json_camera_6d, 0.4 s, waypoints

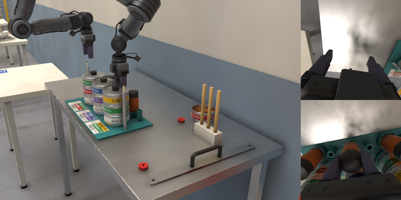R -143 -65 1400, 0 93 38, 51 33 -80, 51. L -369 -272 1732, 0 93 38, 46 34 -82, 94. Base. Camera 583, 0 -93 -38
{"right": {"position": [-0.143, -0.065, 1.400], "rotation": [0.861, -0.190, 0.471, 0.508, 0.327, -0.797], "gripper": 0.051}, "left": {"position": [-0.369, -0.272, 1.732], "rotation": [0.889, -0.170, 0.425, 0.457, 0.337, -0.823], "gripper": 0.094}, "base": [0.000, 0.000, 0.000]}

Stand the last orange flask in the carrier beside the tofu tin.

{"right": {"position": [-0.143, -0.065, 1.400], "rotation": [0.862, -0.186, 0.472, 0.507, 0.322, -0.799], "gripper": 0.070}, "left": {"position": [-0.369, -0.271, 1.732], "rotation": [0.890, -0.170, 0.424, 0.457, 0.337, -0.823], "gripper": 0.094}, "base": [0.000, 0.000, 0.000]}
